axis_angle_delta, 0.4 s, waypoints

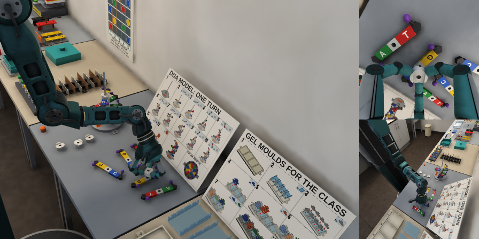R 407 -143 32, 0 0 -100, -31 95 0, 28, tips 0 -23 135, 19 11 136, -19 11 136. Base. Camera -91 -939 1016, 49 63 -61, 83 -56 8

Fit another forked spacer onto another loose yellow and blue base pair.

position: -0.2 0.0 -0.4; rotation: 0.68 0.24 -0.70 0.7; gripper: 1.3; thumb: 0.0 1.0 -0.5; index: -1.4 -1.1 -1.0; middle: 1.4 -1.1 -1.1
base: 0.0 0.0 0.0
